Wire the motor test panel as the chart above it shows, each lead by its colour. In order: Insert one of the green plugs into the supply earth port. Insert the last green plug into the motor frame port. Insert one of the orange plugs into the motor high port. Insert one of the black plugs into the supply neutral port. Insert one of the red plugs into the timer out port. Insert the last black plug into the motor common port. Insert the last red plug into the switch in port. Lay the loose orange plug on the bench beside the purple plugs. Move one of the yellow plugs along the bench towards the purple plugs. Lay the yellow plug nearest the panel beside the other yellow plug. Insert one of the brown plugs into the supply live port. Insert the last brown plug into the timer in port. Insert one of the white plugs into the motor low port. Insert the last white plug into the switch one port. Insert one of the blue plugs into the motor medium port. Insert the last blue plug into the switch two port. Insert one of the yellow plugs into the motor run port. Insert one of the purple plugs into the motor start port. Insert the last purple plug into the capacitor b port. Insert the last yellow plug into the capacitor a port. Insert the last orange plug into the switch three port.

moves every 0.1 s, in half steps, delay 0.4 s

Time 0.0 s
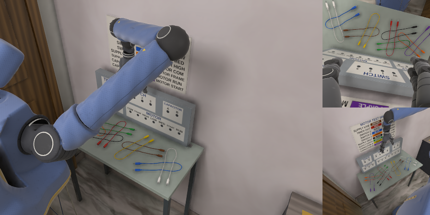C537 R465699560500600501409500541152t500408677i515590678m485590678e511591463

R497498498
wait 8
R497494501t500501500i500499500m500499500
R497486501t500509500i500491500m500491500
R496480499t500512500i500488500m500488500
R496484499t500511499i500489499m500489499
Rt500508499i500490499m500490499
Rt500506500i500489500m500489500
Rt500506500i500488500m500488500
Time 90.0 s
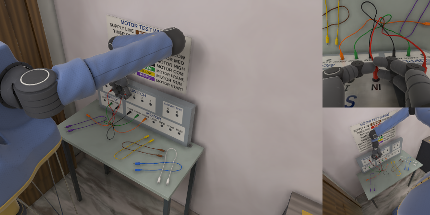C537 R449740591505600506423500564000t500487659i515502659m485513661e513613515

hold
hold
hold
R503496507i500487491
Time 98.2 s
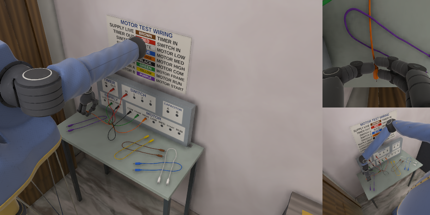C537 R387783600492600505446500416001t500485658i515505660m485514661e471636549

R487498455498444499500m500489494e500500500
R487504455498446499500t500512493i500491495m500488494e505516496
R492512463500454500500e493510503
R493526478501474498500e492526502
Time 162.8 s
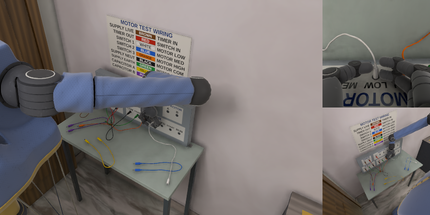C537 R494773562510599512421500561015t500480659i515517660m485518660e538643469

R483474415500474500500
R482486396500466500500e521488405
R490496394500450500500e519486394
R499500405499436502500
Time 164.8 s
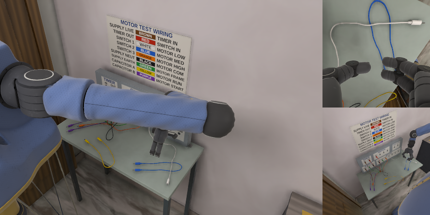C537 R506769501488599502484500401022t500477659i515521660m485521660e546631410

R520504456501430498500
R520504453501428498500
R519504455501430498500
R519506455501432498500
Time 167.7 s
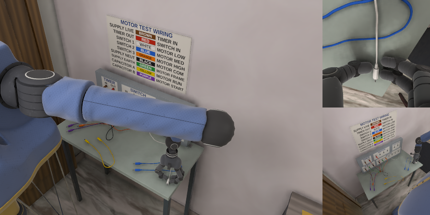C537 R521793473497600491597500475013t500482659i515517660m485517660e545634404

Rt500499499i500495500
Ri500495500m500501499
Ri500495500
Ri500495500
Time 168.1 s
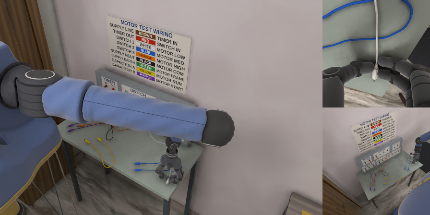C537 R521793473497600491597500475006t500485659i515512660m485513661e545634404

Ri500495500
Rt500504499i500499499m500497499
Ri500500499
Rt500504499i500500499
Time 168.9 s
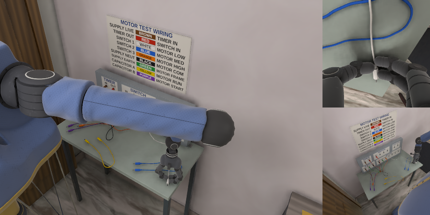C537 R521793473497600491597500475003t500485658i515506660m485514660e545634404

R498460499t500506497m500494497
R498468499i500495498
R497482501t500507496i500495497m500493497
R497492501
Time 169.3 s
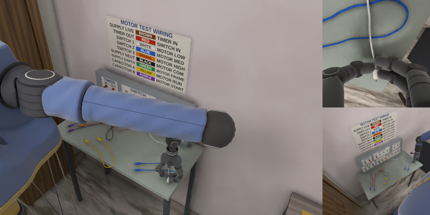C537 R521787473497600491597500475002t500485659i515506660m485514660e544632400

hold
hold
R494484505500508500500t500508496i500494497m500492496
R488466514498516499500t500509495i500494496m500491496
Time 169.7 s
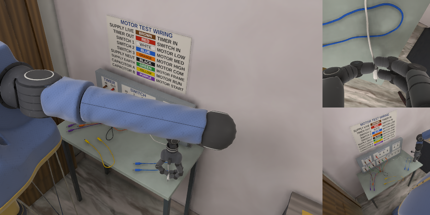C537 R521783473497600491597500475001t500486659i515505660m485514661e544631398

R481444524498526499500i500493496
R475428534500536500500t500510494m500490495
R467414541500546500500t500511494i500492496
R462406549497554501500i500492495m500489494e505480513
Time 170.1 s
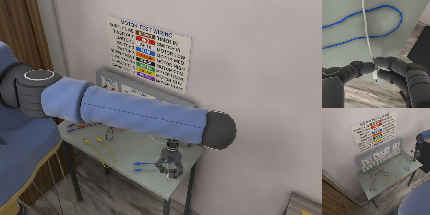C537 R520780475497600491595500469001t500486659i515505660m485514661e544630398

R457416553497562501500t500512493e506482526
R454430556497568501500i500491495m500488494e507486529
R452450557499570502500t500513492i500491494e507490536
R451466554499570502500m500487493
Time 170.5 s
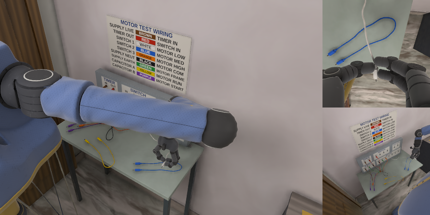C537 R513762484494600493579500439000t500486659i515504660m485514661e544627399

R451474551499570502500t500514492i500490494
R451480551499570502500t500514491m500486493
R451482551499570502500
R449480553499570502500t500515490i500489493m500485492
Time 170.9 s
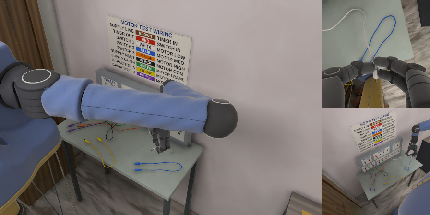C537 R503751497491600496537500407000t500486659i515504660m485514661e546625407

R451482551500570500500e505498539
R451482551502570501500e502494543
R449482550502570501500t500517489i500488492m500484491
R451480551500570500500
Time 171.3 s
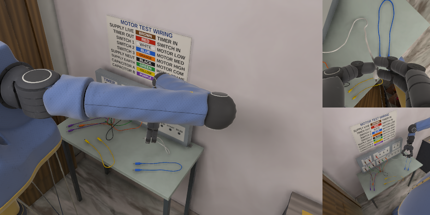C537 R493747508489599501484499401000t500486659i515504660m485514661e547625417

R451480551500570500500
R451482551502570501500t500518488i500487491m500483490
R449482550502570501500e495498567
R449482550500570500500
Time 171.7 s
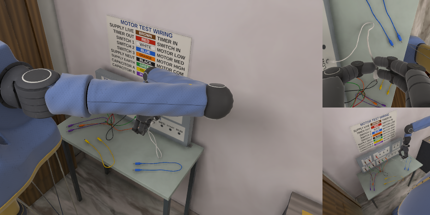C537 R482743520491599507435500424000t500487659i515504660m485514661e547625430

R451480551500570500500t500519487i500486491m500482490
R449480553500570500500
R449484553500570500500t500520486i500485490m500481489
R449482557500570500500e473476603
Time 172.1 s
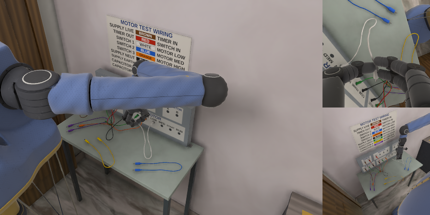C537 R471740532496599511405500468000t500487659i515504660m485514661e545625448

R453482572500570500500e460452618
R461484589500564500500e452436620
R472494597500550500500e448438608
R488498599500536500500e450450587
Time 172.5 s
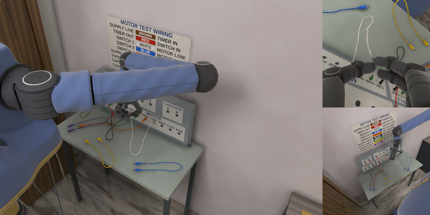C537 R460736544502599512402500522000t500487659i515503660m485514661e539622471

R502506582500524500500e467484555
R513512562503512499500e486508527
R516518540e494518513
R515518525
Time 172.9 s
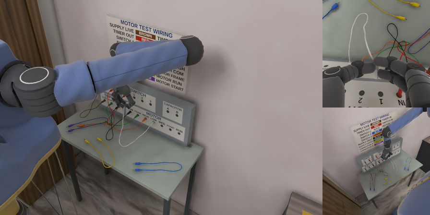C537 R455736565507599510419500558000t500487659i515503660m485514661e527609496

R507510512t500519487
Rt500516490i500488493m500484492
Rt500515490i500489493m500485492
hold
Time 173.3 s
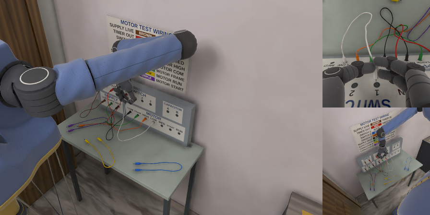C537 R458740576508599510422500562000t500487659i515503660m485514661e524611501

hold
R502496504
R505494511500498500500
R505496511
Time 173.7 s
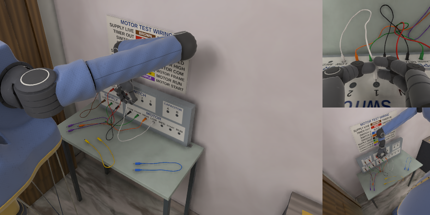C537 R458740577508599510422500562000t500487659i515503660m485514662e524611501

R503500509
R503504507
R504504508
R505502511
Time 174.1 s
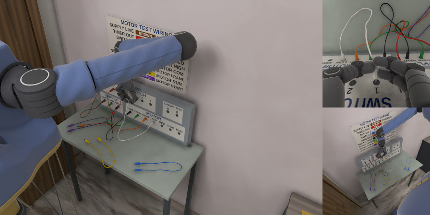C537 R460739579507599510421500562000t500487659i515503660m485514662e524611501

R505496511t500516489i500488492m500484491
R505494513t500518488i500486491m500482490
R507496515t500520486i500485490m500481489
R510496517t500521485i500485489m500480488
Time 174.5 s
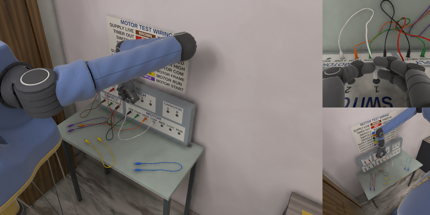C537 R461741581507599510421500561000t500487659i515503660m485514662e523612502

R511496520
R507496515
hold
hold
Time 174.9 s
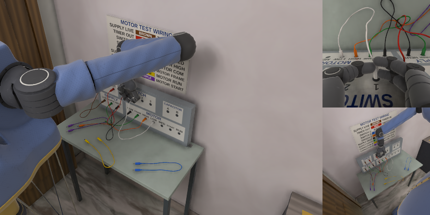C537 R462741582507599510421500561000t500487659i515503660m485514662e523612502

hold
R503496507t500520486i500486490m500481489
R501496503t500512491i500494494m500488492e501496498
R499496502t500500497i500508498m500499496e501494498
R498496499t500493500i500514500m500505498
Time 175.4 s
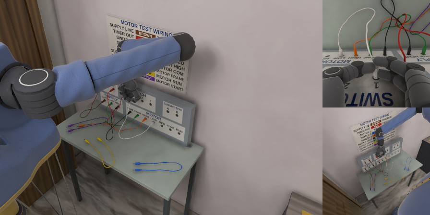C537 R463741583507599510421500561000t500487659i515503660m485513662e523612502

R497494498t500492501i500515501m500506499
R497492498t500492501m500506500
R493478495t500497500i500504501m500502501
R491464489t500498499i500503500m500502500
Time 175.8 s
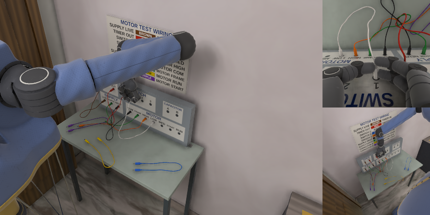C537 R463741583508599510421500562005t500485658i515510659m485515660e523611502

R488458465500492500500t500499500m500502500
R482464437498482499500
R480478409498472499500e530486445
R481496390500460500500e536496430
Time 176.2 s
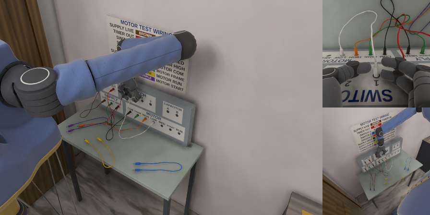C537 R462737582508599511421499561019t500478658i515520660m485520660e524609501

R493516386499446502500e543512413
R506530395499434502500e545526402
R519542409499428502500e543536398
R524548422498426503500e538534402
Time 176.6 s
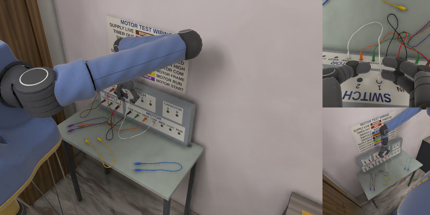C537 R459732563506599512410500543022t500477659i515521660m485522660e530606490

R527550429498426503500e530530409
R529550430499426502500
R528550427499426502500
R528550427499426502500
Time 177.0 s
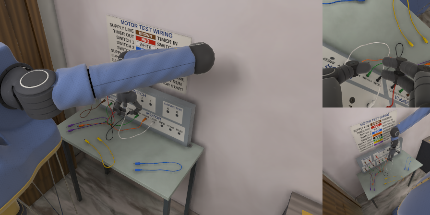C537 R463741543498599512400499491022t500477659i515521660m485522660e539612469

R529550430500426500500e512522436
R529550430498426499500e509516448
R529548433498426499500e508516452
R527550432498428499500e507514458
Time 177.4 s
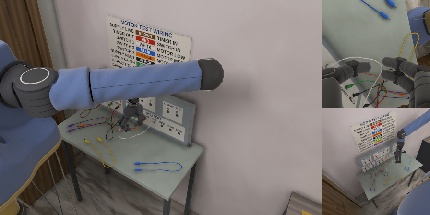C537 R470753527491599507421497438022t500477659i515521660m485522660e544618452

R525556432498430499500e504520466
R523560438498436499500e502524475
R516568455498454499500e501528496
R508572474500472500500e497532512
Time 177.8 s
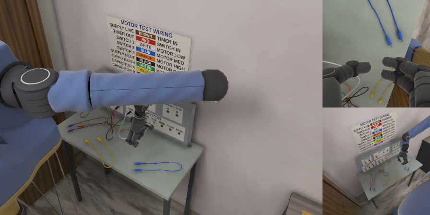C537 R477765511489599500467497406022t500477659i515521660m485522660e546622442

R502560489500486500500e497542505
R499542497e498542492
R498520496501500498500e499528487
hold
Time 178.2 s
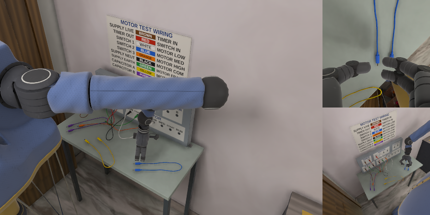C537 R482781501490599495503495400022t500477659i515521660m485522660e546628441

hold
hold
R496512502496496499500e499516509
R494526501491494499500e494538520
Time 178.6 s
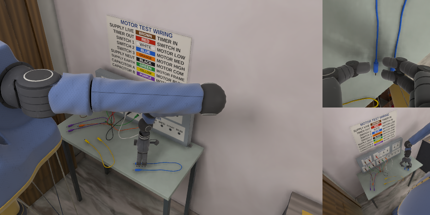C537 R482787500491599495505495400022t500477659i515521660m485522660e545633441

R496528499493496500500
R496522499
R496510499
hold
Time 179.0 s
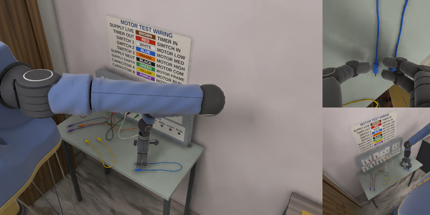C537 R481790500491599492507492401022t500477659i515521660m485522660e545637443

R498500496t500499501
Rt500504501i500496500m500496500
Rt500505501i500495500m500495500
Ri500495500m500495500
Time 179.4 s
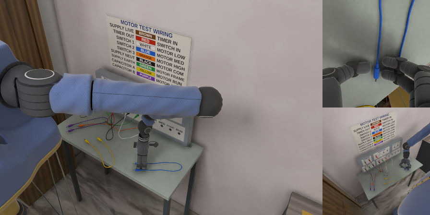C537 R481793500491599491508491401022t500478658i515521660m485522660e544640445

Rt500503500i500495500m500495500
Ri500495500m500495500
Rt500503500i500495500m500495500
R498500499i500495500m500501500
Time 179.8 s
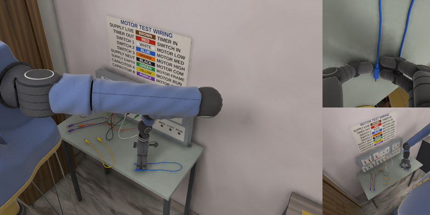C537 R481793500491599491508491401013t500482658i515517660m485517660e544640445

Rt500498500i500496500
Ri500496501
Rt500498501i500496501
Ri500496501
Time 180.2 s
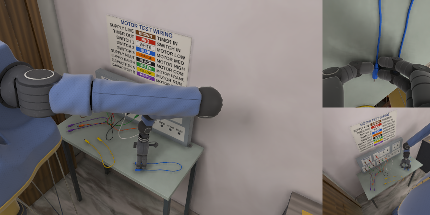C537 R481793500491599490508491401006t500485658i515512660m485514660e544640445

Ri500496501
Ri500496500
Rt500503499i500499499m500498499
R497498501t500504499i500499499m500497499
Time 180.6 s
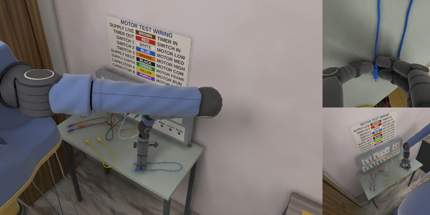C537 R481793500491599490508491401006t500483658i515507660m485516660e544640445

R497492501
R498480499m500497499
R498468499t500503499i500498499m500496499
R497460498t500504499i500497499
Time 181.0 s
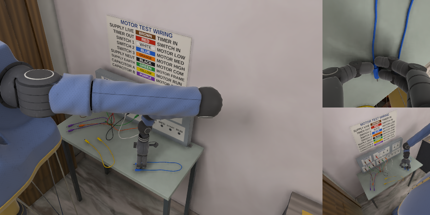C537 R481793500491599490508491401004t500484658i515506659m485515660e544640445

R497462498t500504498m500496498
R497468501t500505498i500496498m500495498
R497480501t500506497i500495497
Rm500494497
